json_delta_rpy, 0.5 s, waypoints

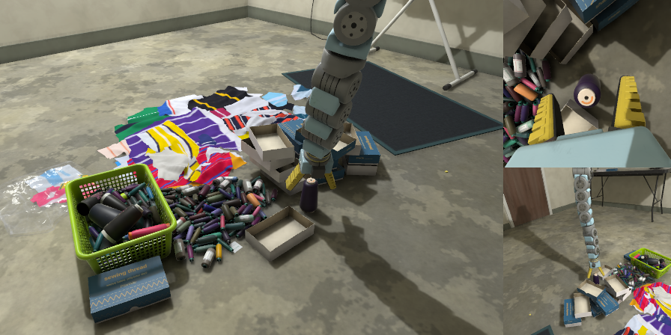R 127 -94 81, 2 -26 -96, -100 -8 0, 92. Base. Camera 260 750 708, 4 -83 -56, -100 -4 0

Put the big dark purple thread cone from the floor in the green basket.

{"arm": {"position": {"x": 0.1, "y": -2.0, "z": -4.0}, "rotation": {"roll": 0.1, "pitch": 0.2, "yaw": 0.0}}, "base": {"forward": 0.3, "left": -0.4, "turn_left": 0.1}}
